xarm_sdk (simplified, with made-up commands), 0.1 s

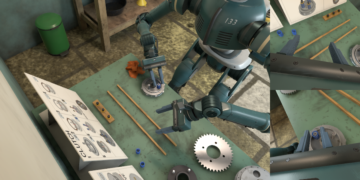R 387 -43 55, 32 77 -55, 92 -39 -1, 28. L 553 130 119, 56 -54 -62, -70 -72 0, 79. Base. Camera 886 377 889, -38 -45 -81, -77 64 0
right.set_servo_cartesian([386.6, -42.8, 55.0, -179.1, -56.4, 66.0])
right.set_gripper_position(217)
left.set_servo_cartesian([552.9, 130.2, 119.4, -179.7, -51.5, -44.4])
left.set_gripper_position(613)
base.move(0.0, 0.0, 0.0)

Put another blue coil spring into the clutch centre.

right.set_servo_cartesian([397.1, -66.3, 76.1, -178.0, -55.4, 61.3])
left.set_servo_cartesian([606.8, 147.6, 98.6, -179.7, -50.9, -40.8])
left.set_gripper_position(339)
